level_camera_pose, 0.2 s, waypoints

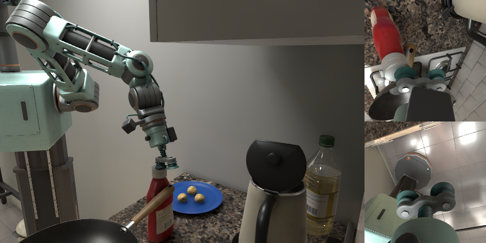R -556 -35 537, 5 100 0, -62 3 -78, 40. L -37 280 603, 31 88 -35, 60 -47 -64, 40. Camera 495, 0 26 97, 100 1 0
R361491384505600500438503422040 L491570401531588465560453436040

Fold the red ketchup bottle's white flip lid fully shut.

L491564402534586463560450437040
